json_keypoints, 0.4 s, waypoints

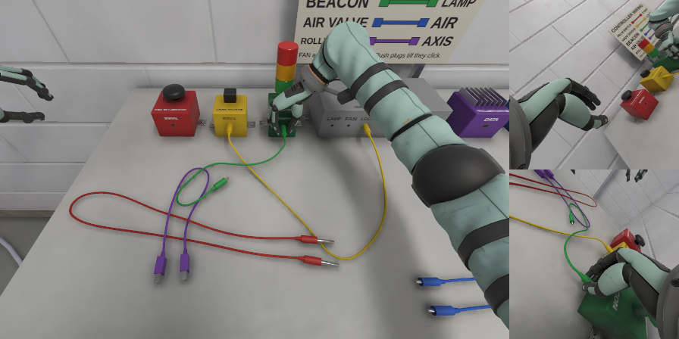R 651 -67 45, -2 0 -100, -3 100 0, 8, tips 13 27 105, 18 48 106, 4 48 105. L 539 347 188, 58 -28 -77, -69 34 -64, 21, tips 13 -23 105, 18 -56 105, 4 -56 105. Base. Head 0 34. Camera 211 1 408, 66 0 -75, 0 -100 0
{"right": {"points": [654.0, -66.8, 165.2, 651.5, -80.9, 45.2, 650.8, -52.9, 45.2], "thumb": [12.9, 27.4, 104.6], "index": [18.3, 47.9, 105.6], "middle": [4.0, 48.0, 105.4]}, "left": {"points": [469.9, 380.4, 280.2, 525.3, 353.8, 175.1, 553.3, 339.9, 201.3], "thumb": [13.2, -22.5, 104.6], "index": [17.8, -55.8, 105.0], "middle": [3.6, -56.1, 105.3]}, "base": [0.0, 0.0, 0.000], "head": [0.000, 0.602]}

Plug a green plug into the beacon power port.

{"right": {"points": [656.7, -66.3, 165.6, 654.4, -76.6, 45.7, 653.9, -56.6, 45.6], "thumb": [13.1, 41.0, 100.1], "index": [17.0, 39.9, 102.5], "middle": [4.0, 43.2, 103.3]}, "left": {"points": [470.4, 380.6, 279.9, 525.5, 354.0, 174.6, 553.8, 340.0, 201.1], "thumb": [13.5, -22.0, 104.5], "index": [18.4, -56.6, 104.8], "middle": [3.5, -55.9, 104.8]}, "head": [0.000, 0.600]}
